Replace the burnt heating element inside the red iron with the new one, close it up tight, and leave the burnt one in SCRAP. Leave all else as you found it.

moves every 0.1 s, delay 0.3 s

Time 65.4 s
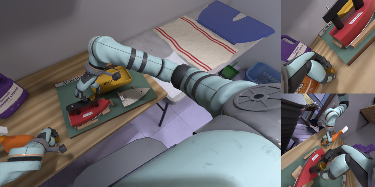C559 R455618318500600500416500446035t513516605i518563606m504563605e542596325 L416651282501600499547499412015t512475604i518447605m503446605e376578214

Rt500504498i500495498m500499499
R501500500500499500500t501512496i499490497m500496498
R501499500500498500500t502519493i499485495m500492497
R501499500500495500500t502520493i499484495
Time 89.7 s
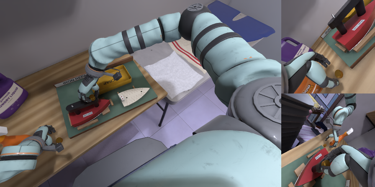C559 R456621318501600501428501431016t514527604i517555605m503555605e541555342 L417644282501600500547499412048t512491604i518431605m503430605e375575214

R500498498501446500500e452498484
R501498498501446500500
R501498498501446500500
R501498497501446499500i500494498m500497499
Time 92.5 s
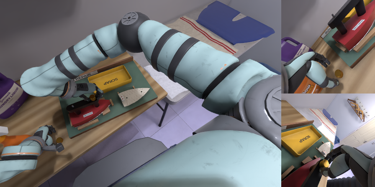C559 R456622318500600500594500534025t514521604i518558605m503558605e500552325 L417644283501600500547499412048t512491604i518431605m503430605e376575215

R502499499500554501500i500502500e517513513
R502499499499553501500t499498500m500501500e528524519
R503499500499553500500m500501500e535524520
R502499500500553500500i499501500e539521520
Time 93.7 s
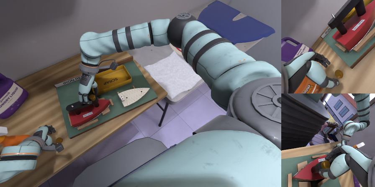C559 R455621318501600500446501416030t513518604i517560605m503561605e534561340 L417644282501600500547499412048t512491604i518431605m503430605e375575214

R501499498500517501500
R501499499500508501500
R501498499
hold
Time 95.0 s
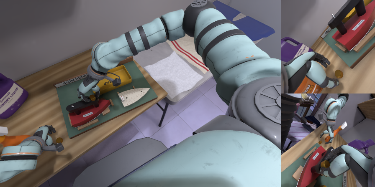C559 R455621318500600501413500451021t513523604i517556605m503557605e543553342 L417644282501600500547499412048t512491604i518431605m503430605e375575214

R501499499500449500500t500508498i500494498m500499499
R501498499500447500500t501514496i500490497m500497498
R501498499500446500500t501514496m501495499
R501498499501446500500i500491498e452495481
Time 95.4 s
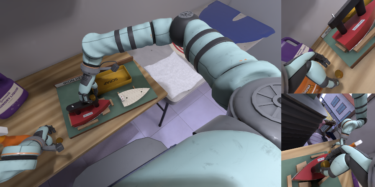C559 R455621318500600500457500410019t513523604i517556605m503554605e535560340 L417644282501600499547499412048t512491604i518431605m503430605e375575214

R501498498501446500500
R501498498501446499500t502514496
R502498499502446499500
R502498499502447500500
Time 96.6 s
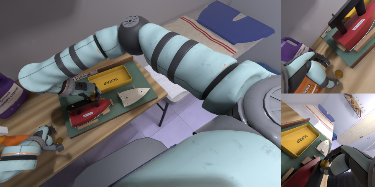C559 R455621318500600499590500543016t514525604i519554606m504552605e500554325 L417644282501600500547499412048t512491604i518431605m503430605e376575214

R502496500500484501500
R501496500500489501500t501511497i499492498m500498499
Rt501510497i499493498
R502498499500498500500t501509498i499494498
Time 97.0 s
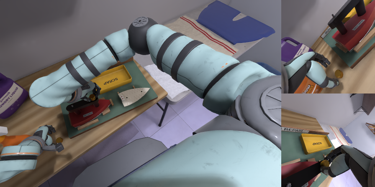C559 R455620318500600500554500584016t513525604i519554606m504553605e506558329 L417644282501600500547499412048t512491604i518431605m503430605e375575214

hold
hold
R501495500
R502492500500502500500
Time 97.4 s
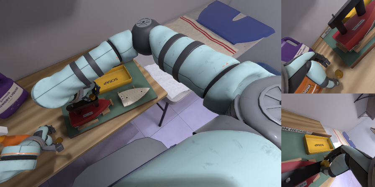C559 R455620318500600500549500587017t514525604i518555606m504553605e507559329 L417644282501600500547499412048t512491604i518431605m503430605e375575214

R502490499500506500500
R501489499500512500500
R501492499500524500500
R501496500500535500500
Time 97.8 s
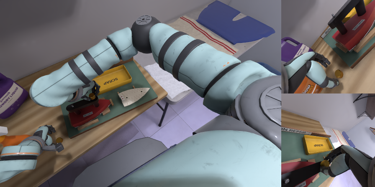C559 R455618318500600500551500586017t514525604i518555605m504553605e507557329 L417644282501600500547499412048t512491604i518431605m503430605e375575214

R501498500500544500500t501510497i499493498
R501498500500551500500t501512496i499492497
R501497500501553500500t502513496i499491497m500497499
R502497500501553501500t502513496i500490497
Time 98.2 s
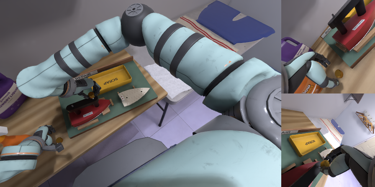C559 R455616318500600500582500557017t514525604i518555605m504553605e502549327 L417644282501600500547499412048t512491604i518431605m503430605e375575214

R502498499500554501500e508511507
R502499499499554501500t501513496e518526514
R503499501500553500500
R503499501500554500500e530519519
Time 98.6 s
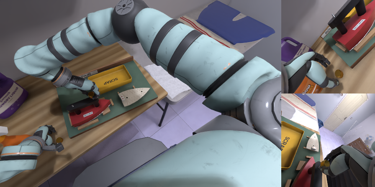C559 R455615318500600501598500478016t514525604i518555605m504553605e498545324 L417644282501600500547499412048t512491604i518431605m503430605e376575215

R502499499500554501500
R502499499500553501500e542519520
R502499500500554500500
R502499500500554500500
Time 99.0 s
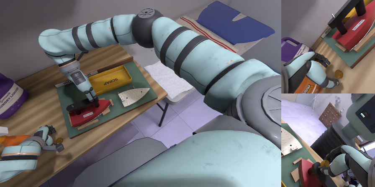C559 R455616318500600500550500413016t514525604i518555605m504553605e508553331 L417644282501600500547499412048t512491604i518431605m503430605e376575214

R501498499500553501500
R501498499500551502500
R502499499500543501500
R502499499500533501500e520486505
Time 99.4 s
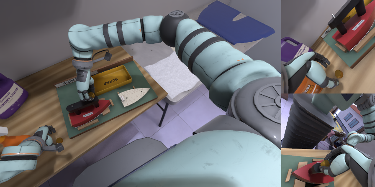C559 R455616318501600500470501405016t514525604i518555605m504553605e528559339 L417644282501600500547499412048t512491604i518431605m503430605e375575214

R503498501501525501500
R506498505500520501500
R510497510500518501500
R514497515500518500500 L501497500
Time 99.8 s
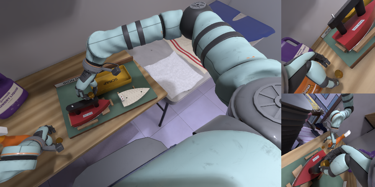C559 R455616318500600500421500439016t514525604i518555605m504553605e541554342 L417644282501600499547499412048t512491604i518431605m503430605e375575214

R518497519500519500500 L503491500
R521497522500519500500 L505483501
R522498524500518500500 L507472503e497487509
R522501524500518500500 L511463505
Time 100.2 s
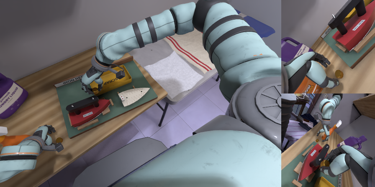C559 R460615324500600500406500465016t514525604i518555605m504553605e549549343 L417643282501600500547499412048t512491604i518431605m503430605e375574214

R522503525500519500500 L515459511
R521505524500519500500 L520460516
R520508524501519499500 L525466523
R520510524501519499500 L528475529e513498548
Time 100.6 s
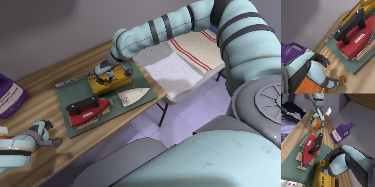C559 R469616335500600500400500493016t514525604i518555605m504553605e559546342 L420631285501600500547499412048t512491604i518431605m503430605e374570218

R520511523500518500500 L530485533
R520511523500518500500 L530493535501500501500
R520511523501519500500 L529497533
R520511522501519500500 L526500529
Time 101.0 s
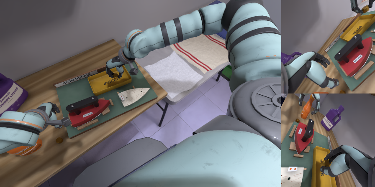C559 R478620346500600500402500522016t514525604i518555605m504553605e568547340 L431618296500600499547499412048t512491604i518431605m503430605e377568234

R520511521500519500500 L519500522
R519511521500519500500 L512499514
R517513520501519500500 L505499506
R515514518501519500500
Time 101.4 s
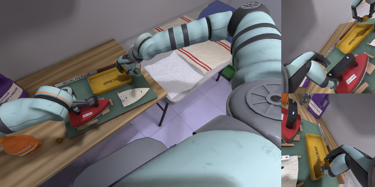C559 R487626356500600500413500549016t514525604i518555605m504553605e574552338 L443617310499600500547500412048t512491604i518431605m503430605e387570252

R512517514501518500500
R510520511501518499500
R507519507500516499500
R504517504500513500500
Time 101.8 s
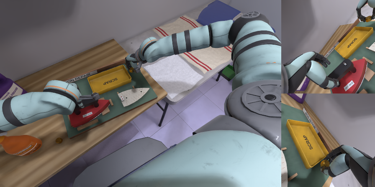C559 R494632365500600500430500572016t514525604i518555605m504553605e577557336 L445617313499600500547500412048t512491604i518431605m503430605e391571256

R502512501501510500500e493511500
R501507500501508500500
R500503499
hold
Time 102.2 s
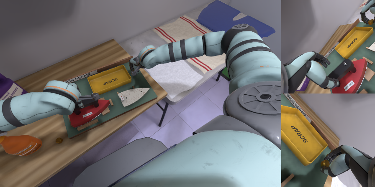C559 R497641369500600500448500586016t514525604i518555605m504553605e576565335 L445617313500600500547500412048t512491604i518431605m503430605e391571256

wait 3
L499499498
R499497498
hold
R499498499
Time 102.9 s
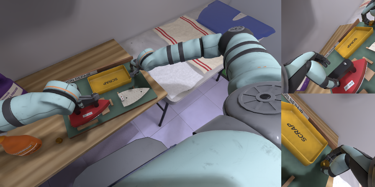C559 R497643369500600500453500588016t514525604i518555605m504553605e575566335 L445617313500600500547500412048t512491604i518431605m503430605e390571256

hold
hold
Re501506498
R500498498e505517493
Re506525489 L500498498
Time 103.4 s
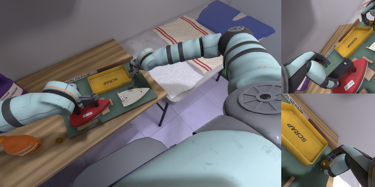C559 R497643369500600500453500588016t514525604i518555605m504553605e574566335 L445618313500600500547500412048t512491604i518431605m503430605e390571255

Re506529486
Re504530485
Re502530484
Re500524487
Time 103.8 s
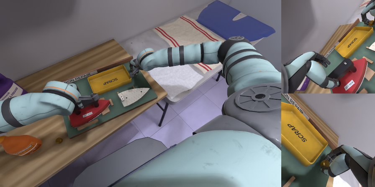C559 R497643369500600500453500588016t514525604i518555605m504553605e577573333 L445617313500600500547500412048t512491604i518431605m503430605e390571255

hold
hold
hold
R500504499 L500505499500501500500t500495500i500504500m501504500
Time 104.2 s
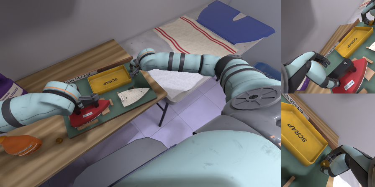C559 R497643369500600500453500588016t514525604i518555605m504553605e578584326 L445618313500600500547500412048t512491604i518431605m503430605e390571255

R501509499 L500512499500502500500t500494500i500505500m501505500
R501509498 L500515499500502499500t500494500i500505500m500505500
R500507498 L500515499t500495500i500505500m500505500
L500511498500501500500t500496500i500505500m500505500
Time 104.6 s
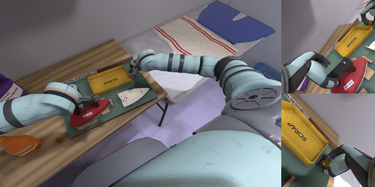C559 R497645369500600500453500588016t514525604i518555605m504553605e578585326 L445620313499600500546500411044t512489604i518432606m503432605e390572255

L500506498t500496500i500506500m500505500
L500503499t500496500i500506500m500505500
Lt500496500i500506500m500505500
Lt500496500i500501500m500505500
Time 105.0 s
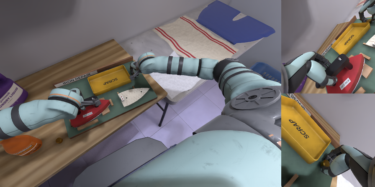C559 R497647369500600500453500588016t514525604i518555605m504553605e578587325 L445626313500600500544500410032t512483605i518439606m504438605e391576253

Lt500501500m500505500
Lt500496499i500504499m500501499
Lt501490498i500509498m500502499
Lt501484496i500511497m500504498
hold
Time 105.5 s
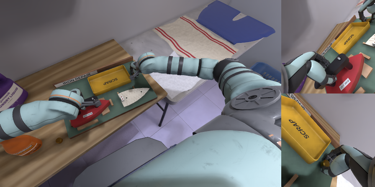C559 R497647369500600500453500588016t514525604i518555605m504553605e578587325 L445626313500600500544500410025t512481604i518443605m503443605e391576253

R500499499 Lt501485496i499511497m500506498
L500497499
L500490499
L500480498
L500469498
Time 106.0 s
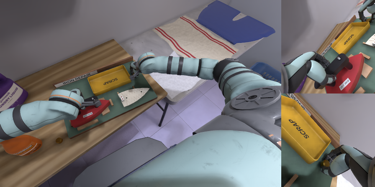C559 R497648369500600500453500588016t514525604i518554605m504553605e578587325 L445626313500600500544500410023t513479604i518444605m503444605e391576253

L500460499e495473508
L500454499
L500451499
L497451499500499500500
